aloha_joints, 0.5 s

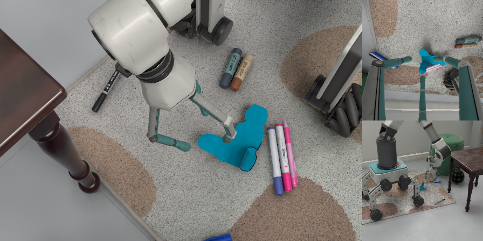R joints 55 31 -93 91 42 -41 -90, 421 1 125, -10 38 -92, -92 31 23, 68, tips 0 -41 199, 34 20 199, -35 20 199. Torso joints 32. Base. Camera 662 149 916, -27 -23 -93, -60 80 -2
[0.965, 0.548, -1.619, 1.580, 0.728, -0.719, -1.568, 0.39, 0.000, -0.041, 0.199, 0.034, 0.020, 0.199, -0.035, 0.020, 0.199, 0.032, 0.000, 0.000, 0.000]

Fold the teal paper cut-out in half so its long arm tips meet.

[0.999, 0.553, -1.549, 1.432, 1.256, -0.676, -1.701, 0.28, 0.000, -0.031, 0.200, 0.027, 0.015, 0.200, -0.026, 0.015, 0.200, 0.032, 0.000, 0.000, 0.000]
